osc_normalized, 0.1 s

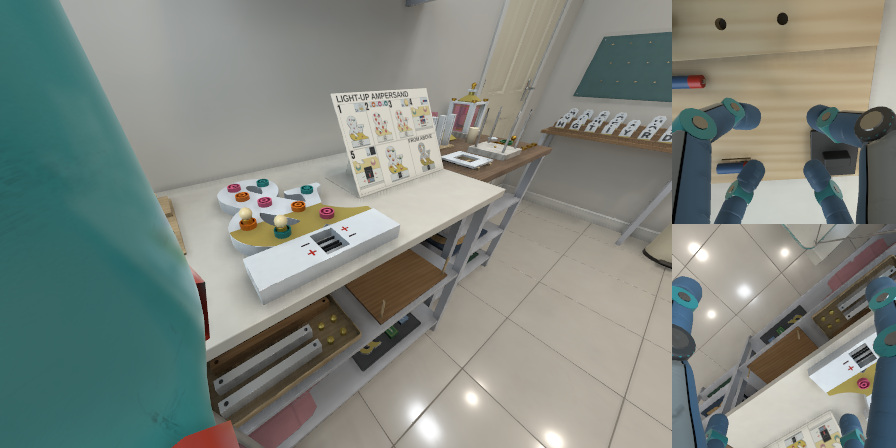R 350 47 383, 0 0 -100, 0 100 0, 126, tips 0 -73 123, 72 0 123, 0 72 123, -72 0 123. L 10 674 108, 0 1 -100, 78 63 1, 45, tips 0 29 123, 30 0 123, 0 -29 123, -29 0 123. Base. Head 52 34. Camera 131 69 318, 51 65 -57, 78 -62 0

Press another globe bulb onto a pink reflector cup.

[0.000, 0.000, 0.000, 0.000, 0.000, 0.000, -1.00, 0.000, 0.000, 0.000, 0.000, 0.000, 0.000, 0.000, 0.000, 0.000, 0.000, 0.000, 0.000, -0.125, 0.093, -0.003, 0.000, 0.000, 0.000, 0.29, 0.000, 0.000, 0.000, 0.000, 0.000, 0.000, 0.000, 0.000, 0.000, 0.000, 0.000, 0.000, 0.000, 0.000, 0.000, 0.000, 0.000]
